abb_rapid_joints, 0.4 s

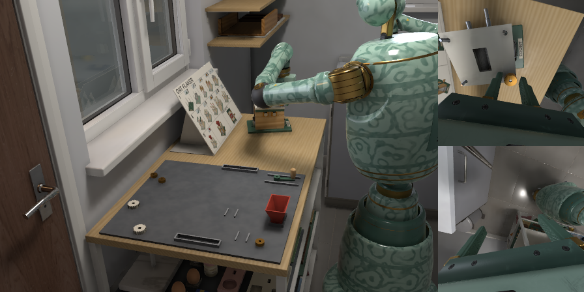R joints 116 101 -88 124 -132 133 -84, 323 -464 208, 1 0 -100, -86 50 0, 110. L joints 82 14 -65 90 125 -141 -119, 510 48 131, 0 0 -100, -89 -46 0, 36. Torso joints 263. Base. Camera -637 1407 772, 68 -59 -43, -67 -74 -5
T_ROB_R: MoveAbsJ [115.8,100.6,-87.5,124.4,-131.5,133.3,-84.1], vmax, fine, tool0;
T_ROB_R: g_MoveTo 110.0;
T_ROB_L: MoveAbsJ [82.2,14.4,-65.1,90.3,125.4,-140.6,-119.3], vmax, fine, tool0;
T_ROB_L: g_MoveTo 36.3;
Set_torso [263.0];
Set_base [0.0,0.0,0.0];

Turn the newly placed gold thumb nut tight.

T_ROB_L: MoveAbsJ [86.6,16.1,-71.1,90.1,124.2,-131.9,-94.7], vmax, fine, tool0;
Set_base [0.1,0.0,0.0];
